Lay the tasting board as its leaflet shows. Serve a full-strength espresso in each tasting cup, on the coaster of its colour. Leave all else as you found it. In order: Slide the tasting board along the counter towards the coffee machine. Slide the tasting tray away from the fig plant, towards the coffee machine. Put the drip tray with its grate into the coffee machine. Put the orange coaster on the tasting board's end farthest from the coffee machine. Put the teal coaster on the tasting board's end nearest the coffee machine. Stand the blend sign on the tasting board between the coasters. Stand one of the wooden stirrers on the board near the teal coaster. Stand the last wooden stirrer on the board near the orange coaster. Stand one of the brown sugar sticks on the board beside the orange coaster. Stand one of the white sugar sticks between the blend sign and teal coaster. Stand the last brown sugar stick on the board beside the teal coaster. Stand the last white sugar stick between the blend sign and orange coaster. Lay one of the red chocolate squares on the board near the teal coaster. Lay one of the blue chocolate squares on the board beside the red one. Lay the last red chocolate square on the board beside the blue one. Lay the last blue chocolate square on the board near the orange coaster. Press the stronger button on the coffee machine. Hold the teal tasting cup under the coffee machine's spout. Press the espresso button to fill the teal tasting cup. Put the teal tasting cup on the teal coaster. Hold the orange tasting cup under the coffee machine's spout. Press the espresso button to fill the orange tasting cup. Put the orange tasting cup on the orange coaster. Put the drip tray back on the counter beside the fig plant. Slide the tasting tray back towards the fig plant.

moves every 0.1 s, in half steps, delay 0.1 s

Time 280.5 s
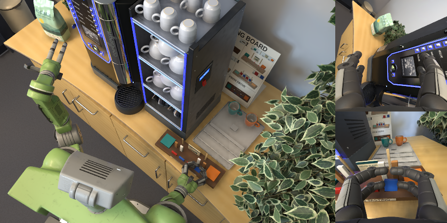C563 R532858359559517579579506439000t519489627i518504625m482520630r482479631e493844232 L379762448492544589546422543126t518574647i518426647m482426647r482574647e389810379

R491508493518502474500t500501500r500513494
R492508495517500477500i500499500m500488495
R492510496511500483500i500500501m500489495
R495510498507500491500t500499500r500512494
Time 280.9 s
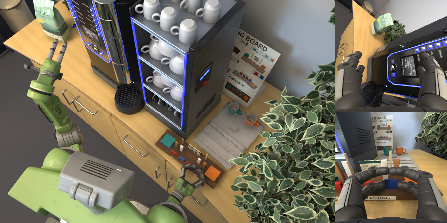C563 R530859358561502579579500439000t519489627i518503626m482520630r482479631e500845232 L379762448492544589546422543126t518574647i518426647m482426647r482574647e389810379

Ri500501500m500490496r500511495
Rt500499500i500501500m500490496
Rr500510495
hold
R500500500500500500500i500501501m500491496
Rt500496501i500507502m500494497r500506497
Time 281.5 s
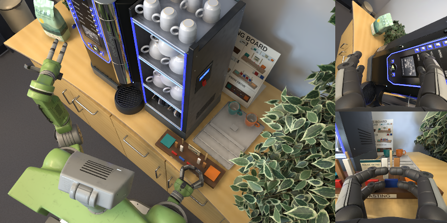C563 R530860358561499579579500439001t519488627i518505626m482521630r482479631e500845233 L379762448492544589546422543126t518574647i518426647m482426647r482574647e389810379

Rt500491503i500515504m500500499r500500499
Rt500489503i500518504m500503500r500496500
Rt500492502m500504500
Rm500504501
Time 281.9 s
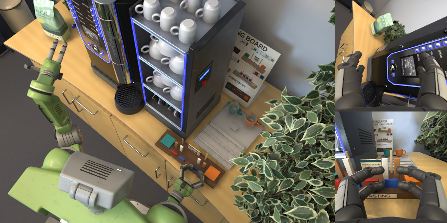C563 R530860358561500579579500439028t519477630i518521630m482523630r482477630e500845233 L379762448492544589546422543126t518574647i518426647m482426647r482574647e389810379

Ri500503500m500502500
hold
hold
hold
R498496494m500500501
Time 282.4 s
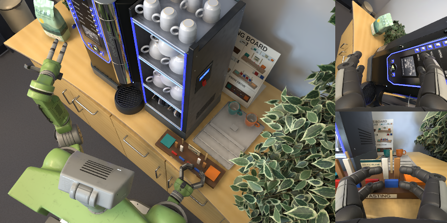C563 R530860358561500579579500439033t519476631i518524631m482525630r482476631e500845233 L379762448492544589546422543126t518574647i518426647m482426647r482574647e389810379

R490488485
R481478473
R476470464
R477470466
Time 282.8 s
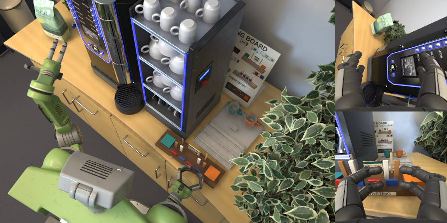C563 R525854352560500580580500440033t519476631i518524631m482525631r482475631e511841231 L379762448492544589546422543126t518574647i518426647m482426647r482574647e389810379

R486484480
hold
R500498500
hold
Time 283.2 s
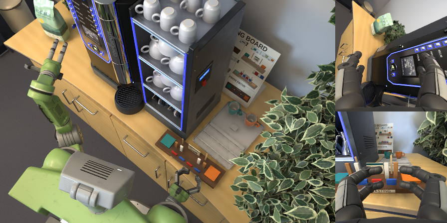C563 R524853350561500580580500439033t519476631i518524631m482525631r482475631e518840232 L379762448492544589546422543126t518574647i518426647m482426647r482574647e389810379

Rt500499501i500501501r500499501
Rt500492508i500508508m500508508r500492508
Rt500478515i500525516m500524516r500476516
Rt500462515i500537515m500537515r500464515
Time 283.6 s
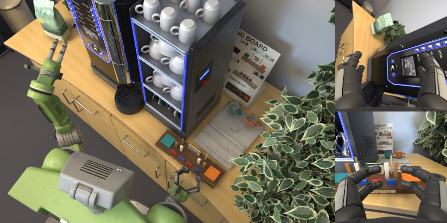C563 R524853350561500579579500439054t519465640i518535640m482535640r482465640e518840232 L379762448492544589546422543126t518574647i518426647m482426647r482574647e389810379

Rt500464508i500538507m500538507r500462507
Rt500477500m500524500
Rt500489498i500511498m500511498r500488498
hold
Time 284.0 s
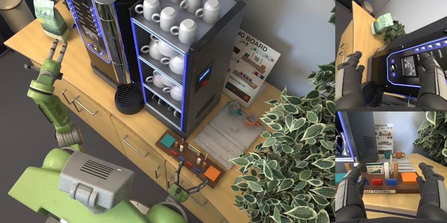C563 R524853350561500579579500439126t519428647i518573647m482573647r482427647e518840232 L379762448492544589546422543126t518574647i518426647m482426647r482574647e389810379

hold
R501498497i500501500 L501496497
R501486497e500488500 L499486498e500488500
R499470498e501472502 L499470498e500470500
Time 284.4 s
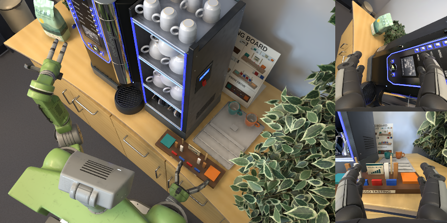C563 R525852350561499579579500439126t519426647i518574646m482574647r482426646e518839232 L379761448492544589546422543126t518574647i518426647m482426647r482574647e389809379

R499456498e501458502 L499454498e500456500
R499450498e500454500 L501448497e501450502
R499450498e500454500 L501448497e501450502
R499458498e500456500 L501456497e500458500
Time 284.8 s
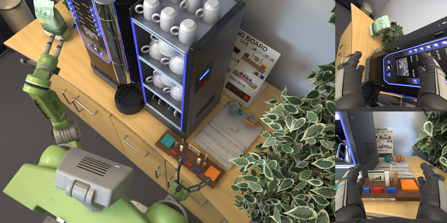C563 R524841350561500580580500439126t519426647i518574647m482574647r482426646e518830232 L379749448491544589546422543126t518574647i518426647m482426647r482574647e389799379

R502472499e498464501 L501470497e499472498
R502488499
hold
L499500498
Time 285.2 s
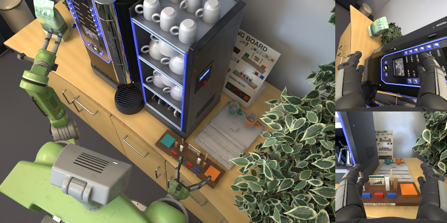C563 R525838350561500579579500439126t519426647i518574647m482574647r482426646e518825232 L379747448492544589546422543126t518574647i518426647m482426647r482574647e389795379

R499498498
hold
R503500503t500504500i500496500m500496500r500505500
R512500521496502501500t500510500i500490500m500490500r500510500
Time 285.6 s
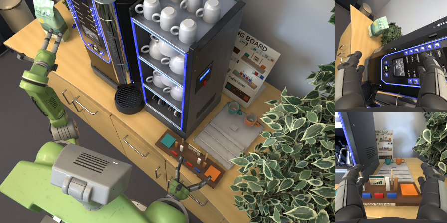C563 R525838351561500579579500439126t519428647i518573647m482572647r482427647e517825231 L379747448492544589546422543126t518574647i518426647m482426647r482574647e389795379

R522502541495502504500t500512500i500488500m500488500r500512500
R533504558494502507500t500510500i500489500m500489500r500512500
R541504570492504507500t500506500i500489500m500489500r500512500
R548504582490504508500t500505500i500489500m500489500r500512500
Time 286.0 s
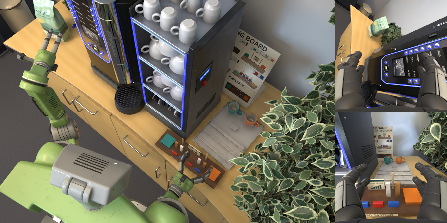C563 R531840363563505577578500437101t519441647i518558647m482557647r482443647e498833237 L379747448491544589546422543126t518574647i518426647m482426647r482574647e389795379

R554506593491504510500t500505500i500489500m500489500r500512500
R557506594491504510500t500506500i500491500m500496500r500505500
R557506594489504511500t500507500i500496500m500496500r500504500
R555506595489502511500t500508500i500497500m500496500
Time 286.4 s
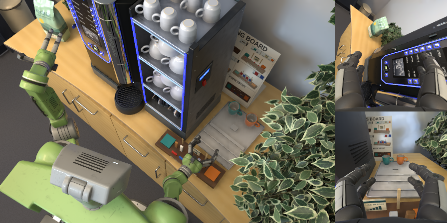C563 R543841383565514574575500434082t519449647i518547647m482549647r482453647e491842261 L379747448492544589546422543126t518574647i518426647m482426647r482574647e389795379

R554508593489504511500t500502500i500492500m500491500r500509500
R554510593489504511500t500497500i500500499m500500499r500501500
R554512593489504511500t500502500i500501500m500501500
R552512594489504511500
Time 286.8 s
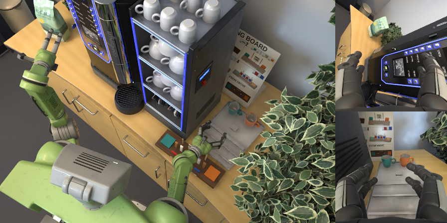C563 R557844406567525570573500431077t519452647i518545647m482545647r482456647e495844286 L379747448492544589546422543126t518574647i518426647m482426647r482574647e389795379

R551514590488504509500
R548512582490504508500
R542512572493504509500
R532510556494502507500
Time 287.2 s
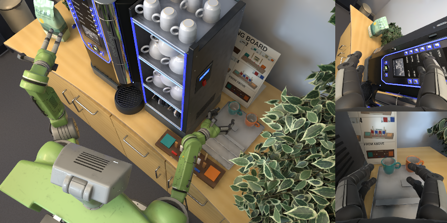C563 R567847423567533566570500429075t519454647i518545647m482546647r482455647e502840307 L379747448492544589546422543126t518574647i518426647m482426647r482574647e389795379

R523506538495502504500
R511502519497500503500
hold
hold
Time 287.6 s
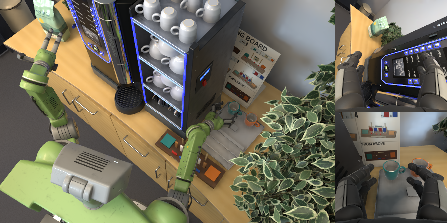C563 R569848428567535565570500429075t519454647i518545647m482546647r482455647e504838313 L379747448492544589546422543126t518574647i518426647m482426647r482574647e389795379

hold
Lt500498501i500501501m500501501r500499501
Lt500476508i500512505m500512505r500488505
Lt500443510i500535510m500535510r500465510
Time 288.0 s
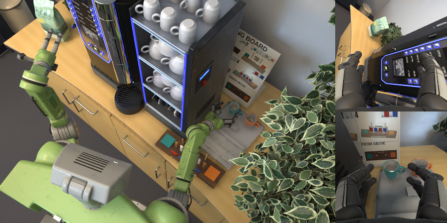C563 R569848427567535565570500429075t519454647i518545647m482546647r482455647e504838313 L379747448492544589546422543122t518567650i518429648m482429648r482571648e389795379

Lt500417498i500547509m500547509r500453509
Lt500414476i500545504m500545504r500455504
Lt500445477i500536500m500536500r500464500
hold
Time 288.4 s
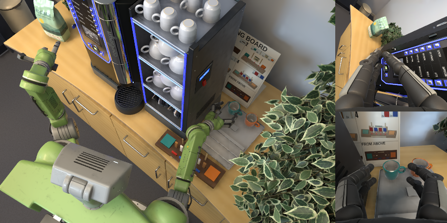C563 R569848427567535565570500429075t519454647i518545647m482546647r482455647e504838313 L379747448492544589546422543000t518478644i518468658m482479657r482521657e389795379

Li500514499m500507499r500493499
R501500497 Lt498491493i500525494m500505495r500495495
Lt490504498i500526481m500506481r500494481
Lt485517501i500525462m500505463r500495463
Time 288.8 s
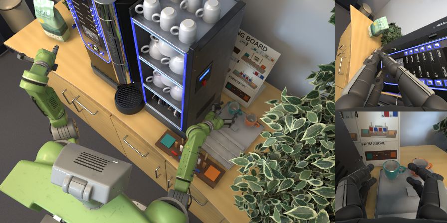C563 R569848427567536565570500429075t519454647i518545647m482546647r482455647e504838313 L379747448492544589546422543000t512482645i518476652m482494646r482506646e389795379

Lt485524503i500517455m500497461r500503461
Lt493516501i500509466m500495470r500505470
Lt496507500i500497485
Li500495496m500496497r500504497
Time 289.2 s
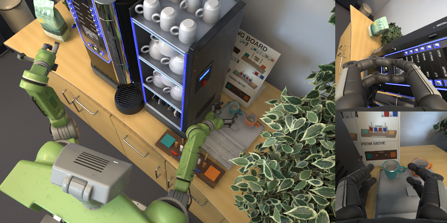C563 R569848427567536565570500429075t519454647i518545647m482546647r482455647e504838313 L379747448492544589546422543000t501501646i518490611m482490610r482510610e389795379

Li500497498m500498498r500502498
L504502499499500498500t500499500
L512516504499498492500t500500501i500500499m500500498r500500498
L521532509501496485500t500499500
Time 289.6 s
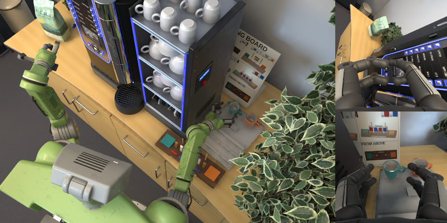C563 R569848427567535565570500429075t519454647i518545647m482546647r482455647e504838313 L380749449492545589544421543000t500501646i518488609m482489608r482511608e390796379

L529548515500494477500
L536560521498494471500t500499500i500501499
L541570525498492467500
L547576527499492464500
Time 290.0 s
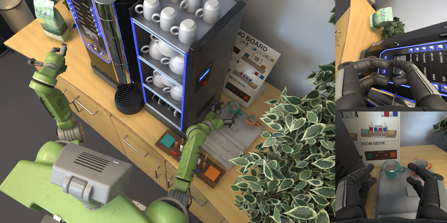C563 R569848427567536565570500429075t519454647i518545647m482546647r482455647e504838313 L388762454497547588524415546000t500500647i518488608m482489608r482511608e394807379

L547578527499492464500
L547578527497492463500
L547578527497492463500
L548578527499492462500
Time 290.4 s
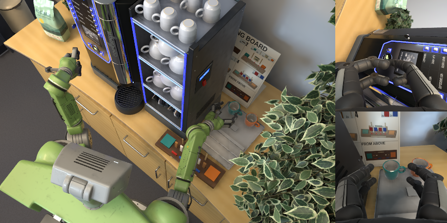C563 R569848427567536565570500429075t519454647i518545647m482546647r482455647e504838313 L398779461504548588497412548000t500500647i518489608m482489608r482511608e400820376

L547576527499492464500
L545570530498492467500
L545550534499494475500
L544528537501496485500
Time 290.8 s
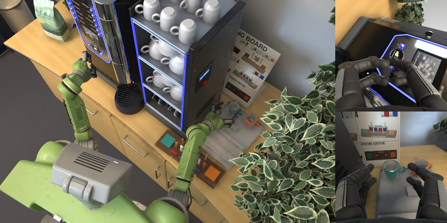C563 R569848427567536565570500429075t519454647i518545647m482546647r482455647e504838313 L408794468511547587474416548000t500500647i518489608m482489608r482511608e404829371

L536510533
L530502527
L520498520
L514496514
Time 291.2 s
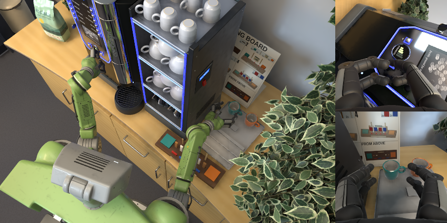C563 R569848427567536565570500429075t519454647i518545647m482546647r482455647e504838313 L414796475511547588472417548000t500500647i518489608m482489608r482511608e407828374

L510496509
L508498505
L508500504t500502501
L504500500
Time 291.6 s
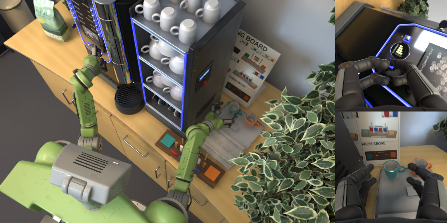C563 R569848427567535566570500429075t519454647i518545647m482546647r482455647e504838313 L415795476511547588471417548000t501498646i518489608m482489608r482511608e408827375

L500500496
L494500489t499504502
L490500485
L491498486
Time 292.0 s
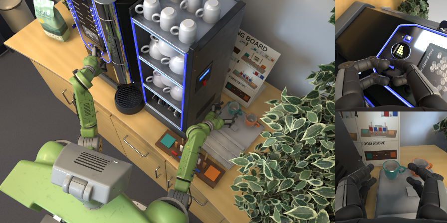C563 R569848428567536565570500429075t519454647i518545647m482546647r482455647e504838313 L415796475511547588472417548000t500501647i518489608m482489608r482511608e407828374

L501498497
L512498508t500499499
L513498512
L510498509t500499499
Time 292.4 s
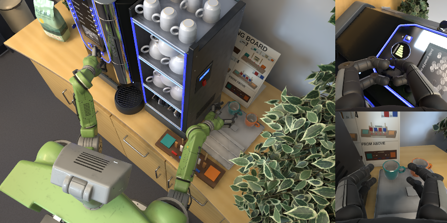C563 R569848427567535566570500429075t519454647i518545647m482546647r482455647e504838313 L415795476511547588472417548000t501499646i518489608m482489608r482511608e408827375

hold
L506502500
L500502494t499502501
L496500489t499503502
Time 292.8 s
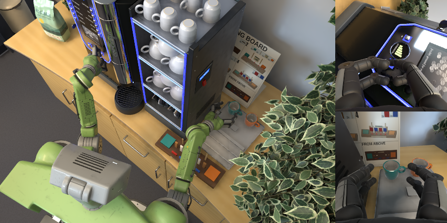C563 R569848427567535565570500429075t519454647i518545647m482546647r482455647e504838314 L415795476511547588472417548000t500499646i518489608m482489608r482511608e408827375

L490498485
L487496482
L480488475501502502500
L477474472502502506500t500499499
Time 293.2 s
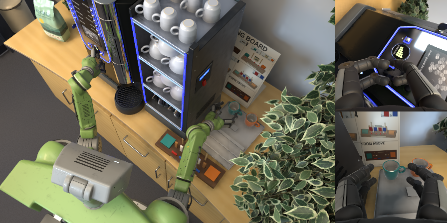C563 R569848427567536565570500429075t519454647i518545647m482546647r482455647e504838313 L413795473512547588472417548000t500501648i518489608m482489608r482511608e406828373

L476452475504504511500
L478434481504506516500
L477414483505506519500
L479400484506506521500
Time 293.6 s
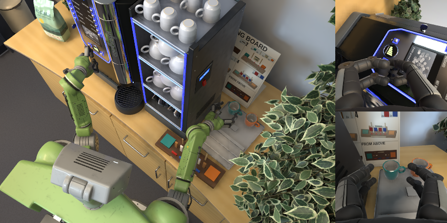C563 R569848427567536565570500429075t519454647i518545647m482546647r482455647e504838313 L407781469510545589483413546000t500500647i518489608m482489608r482511608e404822378

L484394487506506521500
L488392492506506521500
L494392496505506519500
L499394498504506518500
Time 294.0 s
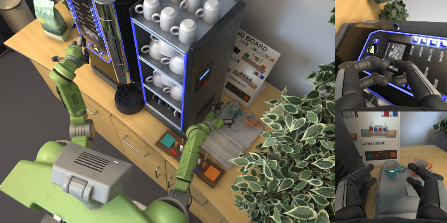C563 R569848427567535565570500429075t519454647i518545647m482546647r482455647e504838313 L404759468507543590499410543000t500500647i518489608m482489608r482511608e402805388

L502404499504504516500
L502416499505504513500
L502432499504502509500
L501450497503502507500
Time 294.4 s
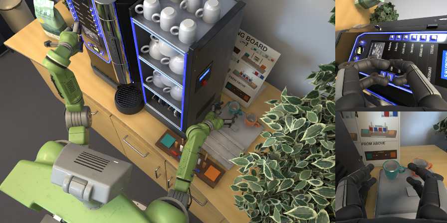C563 R569848427567536565570500429075t519454647i518545647m482546647r482455647e504838313 L404741468506541591509409541000t500500647i518489608m482489608r482511608e402790394

L500474496
L500490496
hold
hold
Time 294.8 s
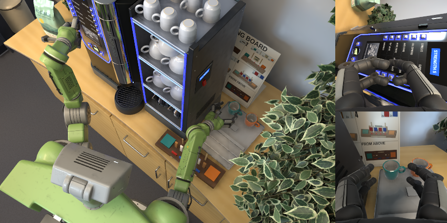C563 R569848427567536565570500429075t519454647i518545647m482546647r482455647e504838313 L404738468506541591511409540000t500500647i518489608m482489608r482511608e402787395

R512512508
R522528519
R529538526500502500500
R532540529
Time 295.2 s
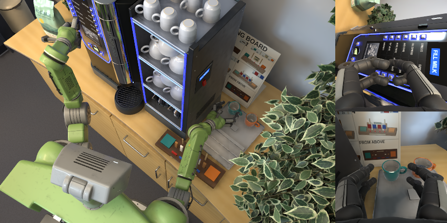C563 R573854431567536565570500428075t519454647i518545647m482546647r482455647e506836317 L404738468506541591511409540000t500500647i518489608m482489608r482511608e402787395

R531532527
R528526524501500502500
R522516519
R518510513
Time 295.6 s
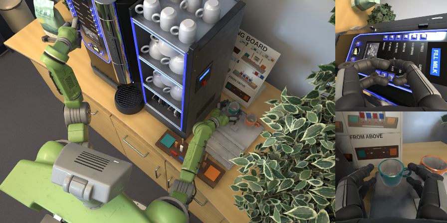C563 R579860437567536565569500428075t519454647i518545647m482546647r482455647e510833324 L405738468506541591511409540000t500500647i518489608m482489608r482511608e402787395

R510504505
hold
R501500497i500499500
hold
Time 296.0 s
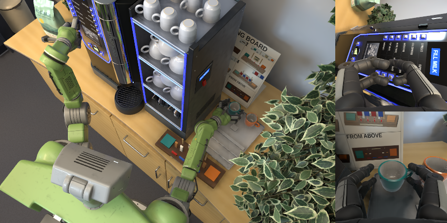C563 R580860438567536565569500428076t519454647i518546647m482546647r482455647e511832325 L404738468506541591511409540000t500500647i518489608m482489608r482511608e402787395

Rt500502500i500497500m500497500r500503500
Rt500508500i500492500m500492500r500508500
Rt500511500i500488500m500488500r500512500
Rt500511500i500488500m500488500r500512500
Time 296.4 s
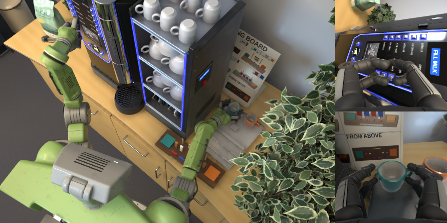C563 R580860438567536565569500428060t519463647i518540647m482537647r482464647e511832325 L404738468506541591511409540000t500500647i518489608m482489608r482511608e402787395

Rt500512500i500488500m500488500r500512500
Rt500499500i500488500m500495500r500499500
Rt500503499i500496499m500495499r500504499
Rt500511497i500487497m500485496r500515496
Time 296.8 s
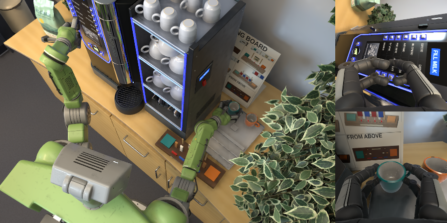C563 R580860438567536565569500428053t519465647i518534647m482533647r482465647e511832326 L404738468506541591511409540000t500500647i518489608m482489608r482511608e402787395

Rt500519495i500480494m500477493r500526493
Rt500519495i500475493m500473492r500528492
R501498497i500475493
R498482494
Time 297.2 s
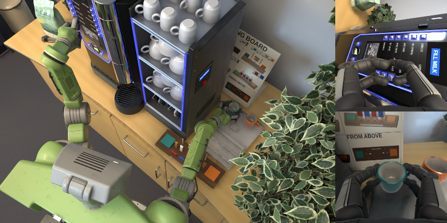C563 R580860438567536565569500428048t519470646i518534647m482533647r482468646e511832326 L404738468506541591511409540000t500500647i518489608m482489608r482511608e402787395

R493460486
R476444471
R461442453
R449438438
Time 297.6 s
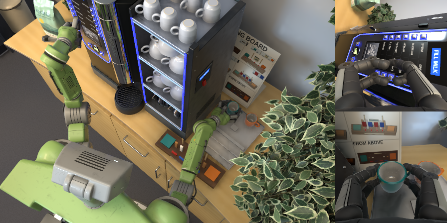C563 R575851433567536565569500428048t519470646i518534647m482533647r482468646e507835319 L405738469506541591511409540000t500500647i518489608m482489608r482511608e402787395

R444438429
R440444424500500500500
R437452423500498500500
R434464420500496500500
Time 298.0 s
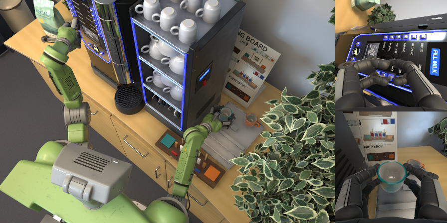C563 R562839417566536566570500429048t519470646i518534647m482533647r482468646e501839305 L404738468506541591511409540000t500500647i518489608m482489608r482511608e402787395

R430474417500494500500e472518419
R430482415499492498500e474516414
R430488415499492498500e478510408
R429492413500492500500e482502402
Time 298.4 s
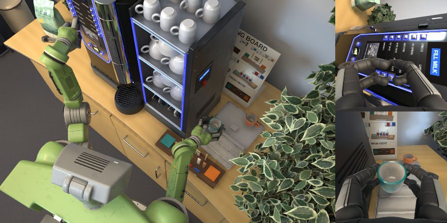C563 R547835400562536569574500433048t519470646i518534647m482533647r482468646e495842286 L404738468506541591511409540000t500500647i518489608m482489608r482511608e402787395

R429494413500490500500e488498400
R427496419502490499500
R421496425502490499500
R409498446500488500500
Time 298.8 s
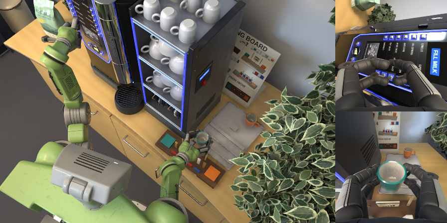C563 R528834381556536575580500440048t519470646i518534647m482533647r482468646e495840265 L404738468506541591511409540000t500500647i518489608m482489608r482511608e402787395

R400500471500486500500
R400502506500484500500
R402506535500484500500
R406506557500486500500
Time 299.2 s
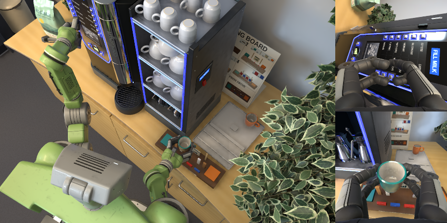C563 R506835384548536580586500449047t519471646i518534647m482533647r482468646e501840265 L405738468506541591511409540000t500500647i518489608m482489608r482511608e402787395

R409506566500486500500
R412506567501486502500
R414506567501486502500
R414506567500486500500
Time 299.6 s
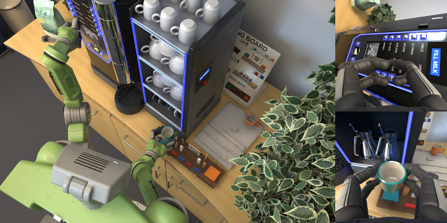C563 R487837399541536584590500456047t519471646i518534647m482533647r482468646e496842281 L404738468506541591511409540000t500500647i518489608m482489608r482511608e402787395

R414506567500484500500
R415506568501486502500
R415506568501488502500
R416508566500490500500
